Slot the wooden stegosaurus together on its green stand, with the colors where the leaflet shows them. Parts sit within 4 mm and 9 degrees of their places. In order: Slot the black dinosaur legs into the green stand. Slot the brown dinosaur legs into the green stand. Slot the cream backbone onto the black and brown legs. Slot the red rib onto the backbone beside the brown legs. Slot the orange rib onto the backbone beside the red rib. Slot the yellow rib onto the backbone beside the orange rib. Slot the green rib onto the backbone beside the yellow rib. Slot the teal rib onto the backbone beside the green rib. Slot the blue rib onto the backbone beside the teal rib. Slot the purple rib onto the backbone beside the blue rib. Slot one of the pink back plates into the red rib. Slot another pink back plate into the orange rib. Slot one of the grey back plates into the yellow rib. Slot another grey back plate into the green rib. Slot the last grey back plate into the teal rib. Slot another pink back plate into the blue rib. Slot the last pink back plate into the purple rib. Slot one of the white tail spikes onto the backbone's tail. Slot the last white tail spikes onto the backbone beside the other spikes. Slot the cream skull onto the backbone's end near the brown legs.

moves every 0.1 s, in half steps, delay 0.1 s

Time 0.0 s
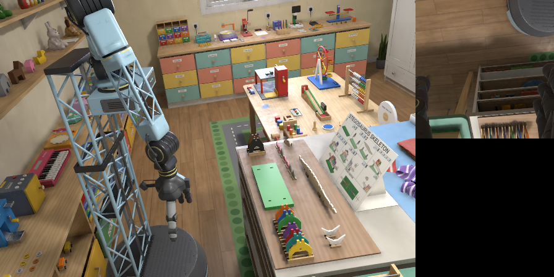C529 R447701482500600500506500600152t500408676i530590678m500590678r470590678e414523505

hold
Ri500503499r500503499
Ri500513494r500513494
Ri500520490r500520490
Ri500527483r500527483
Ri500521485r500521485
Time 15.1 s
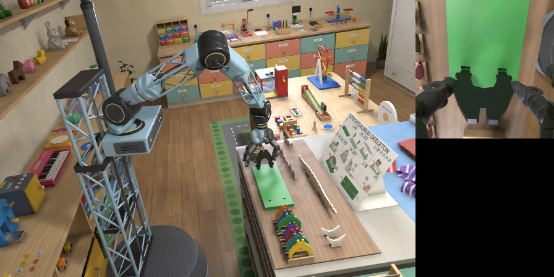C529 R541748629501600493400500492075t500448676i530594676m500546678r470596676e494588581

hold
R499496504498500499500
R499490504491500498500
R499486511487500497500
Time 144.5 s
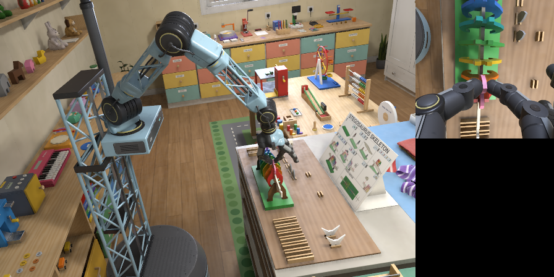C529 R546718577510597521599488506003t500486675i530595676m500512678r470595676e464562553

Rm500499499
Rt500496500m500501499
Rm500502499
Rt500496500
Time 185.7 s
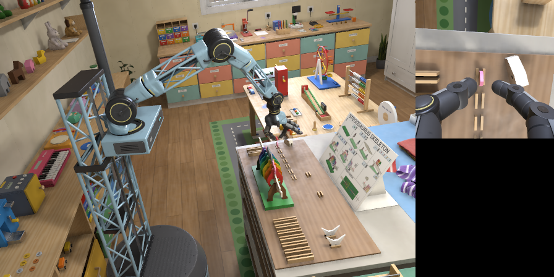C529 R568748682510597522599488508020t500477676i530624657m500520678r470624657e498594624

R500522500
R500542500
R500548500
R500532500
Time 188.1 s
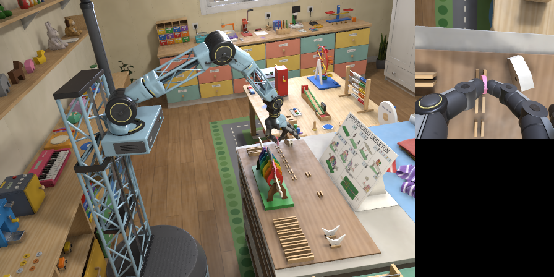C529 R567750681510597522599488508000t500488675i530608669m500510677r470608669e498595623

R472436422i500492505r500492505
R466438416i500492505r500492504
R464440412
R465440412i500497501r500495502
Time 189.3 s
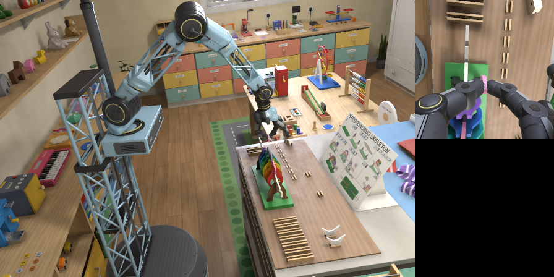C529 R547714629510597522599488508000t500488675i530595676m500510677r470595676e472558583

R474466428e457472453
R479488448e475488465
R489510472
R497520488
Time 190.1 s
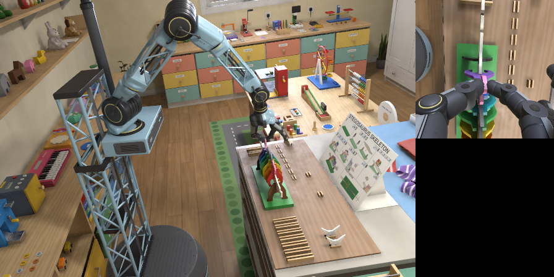C529 R543712617510597522599488507000t500488675i530595676m500510677r470595676e467555575

hold
R500502500
R498506500
R498510500
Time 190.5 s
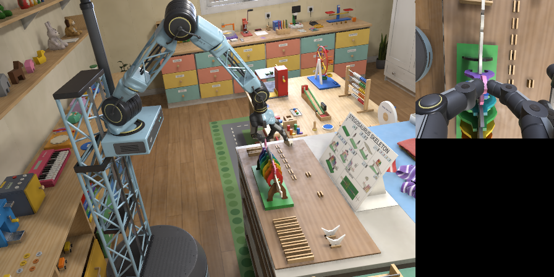C529 R543713617510597522599488507000t500488675i530595676m500510677r470595676e467555575

R498512500
R500510498
R500510500
R500510500
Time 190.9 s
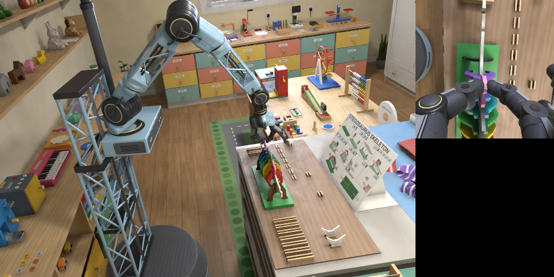C529 R543715617510597522599488507000t500488675i530595676m500510677r470595676e469557575

R500510500
R500510500
R500510500
R500510500
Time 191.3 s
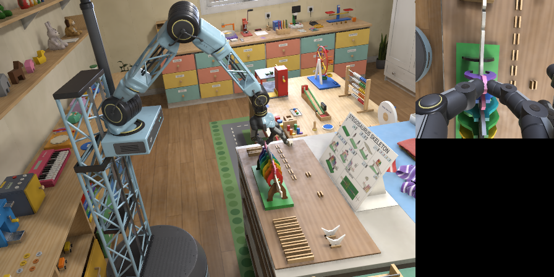C529 R543717617510597522599488507000t500488675i530595676m500510677r470595676e470558575

R500510500
R500508500
hold
R500502500
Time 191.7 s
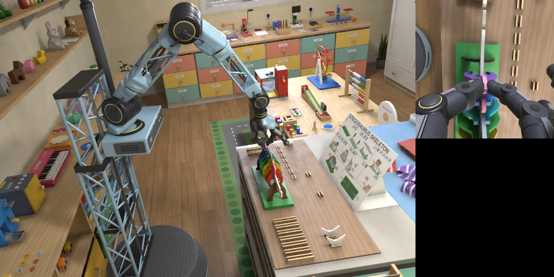C529 R543719617510597522599488507000t500488675i530595676m500510677r470595676e471559575

hold
hold
Rt500524487m500462476
Rt500510495m500483492
Rt500499500m500499500
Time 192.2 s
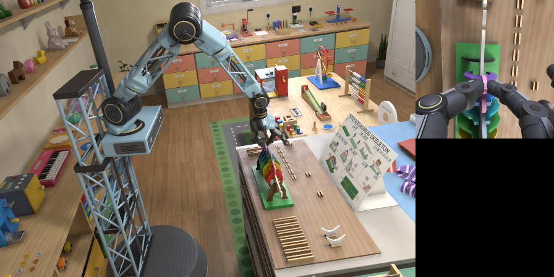C529 R543719617510597522599488507000t500488675i530595676m500510678r470595676e471559575

Rm500501500
hold
Rt500499500m500500499
Rt500498500m500501499
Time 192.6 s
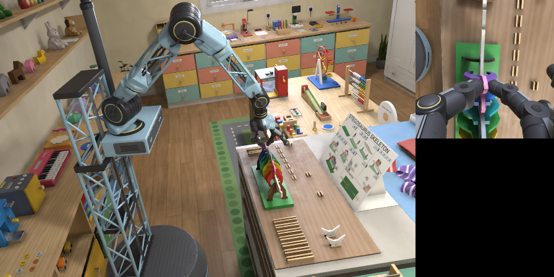C529 R543719617510597522599488507003t500487675i530595676m500513678r470595676e471559575

Rt500496500m500502499
Rt500495500
hold
R500498500t500496500
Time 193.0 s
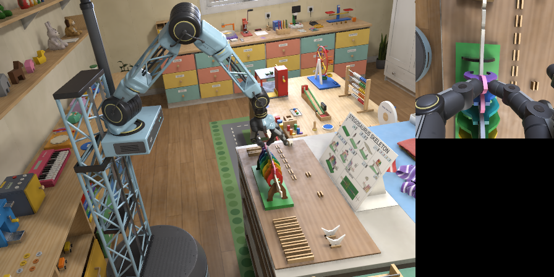C529 R543719617510597522599488507008t500483675i530595676m500515677r470595676e471559575

R500476500t500495500i500514492m500505500r500515492
R500448498t500493501i500517491m500508501r500517491
R503418487500498498500i500517490r500517490
R507404469499498494500i500515490r500516489
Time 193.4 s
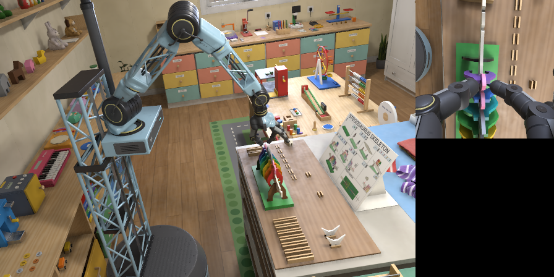C529 R543712617510597522599488507020t500477675i530609669m500521678r470609669e466554575

R515426438498500490500i500513490r500513490
R523464410497502488500r500509493
R528504390497502486500t500499500i500505496
R531524385496502484500r500503497
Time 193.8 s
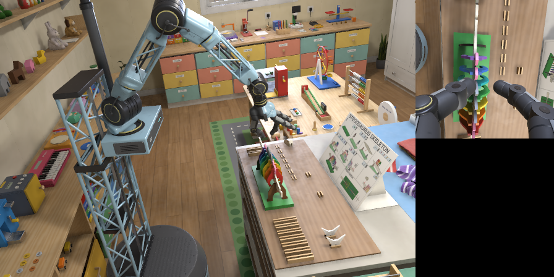C529 R546700604517597520598481507024t500475676i530623659m500523678r470623659e457549569

R527532386496500483500i500501499
R526534388496500483500
R526536388496502483500
R528536388496502484500
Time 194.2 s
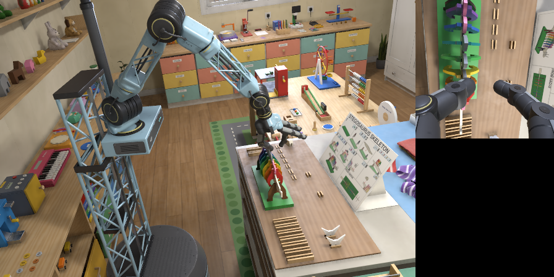C529 R552706581528595517595471508025t500474676i530624657m500523678r470625657e457554556

R528536390496502483500
R528536388498502482500
R526534388498504482500
R528534388496504483500
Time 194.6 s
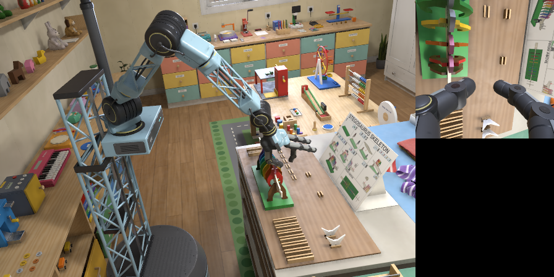C529 R558713558538591515591460508025t500474676i530624657m500523678r470625657e455564541

R528534390496502483500
R528536390496502483500
R528536388498504482500
R528536390498504482500
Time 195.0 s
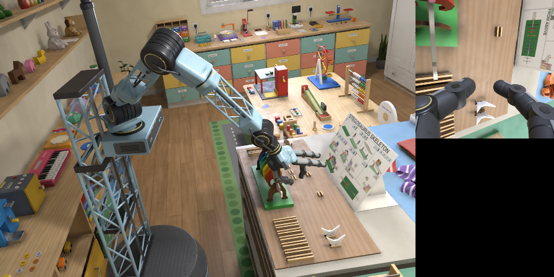C529 R563720536548587512587451507025t500474676i530624657m500523678r470625657e452576525

R528534390496504483500
R528534388496504483500
R528534390498502482500
R526536390498502482500
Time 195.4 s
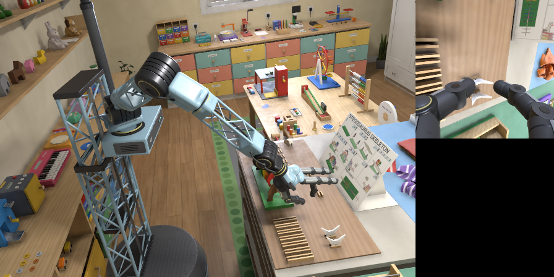C529 R569727513558581509581441507025t500474676i530624657m500523678r470625657e446592509

R525544393498504482500
R525554403498504482500
R518570434
R510576465498502492500
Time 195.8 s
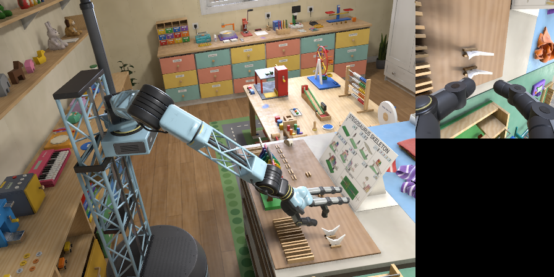C529 R574737493566574507574433506025t500474676i530624657m500523678r470625657e440614497

R504564493
R500546502
R500524502
hold
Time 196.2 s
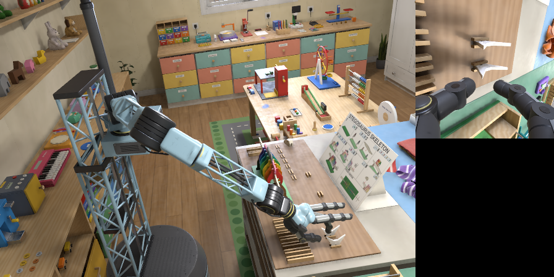C529 R575749490568573506573432506025t500474676i530624657m500523678r470625657e440623495

hold
hold
hold
R511512503
